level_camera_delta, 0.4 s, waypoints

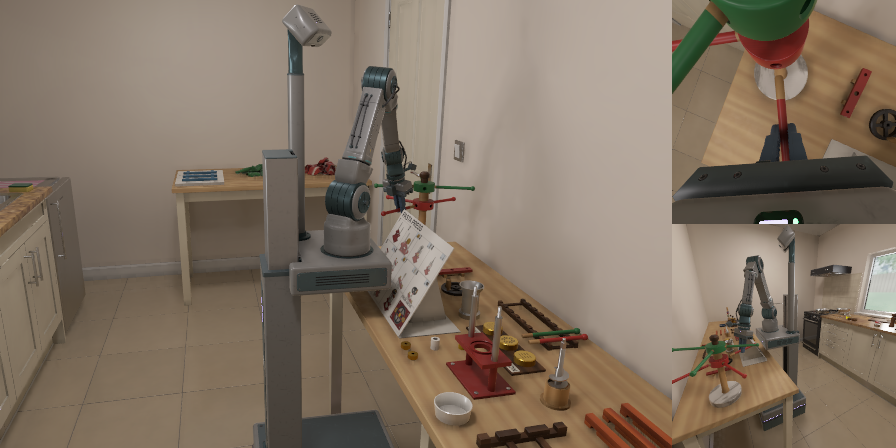R 255 543 2018, 20 96 17, 66 0 -75, 11. Base. Camera 760, 0 29 96, 100 -1 0

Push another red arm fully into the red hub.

R506500514500505500489 B500500500
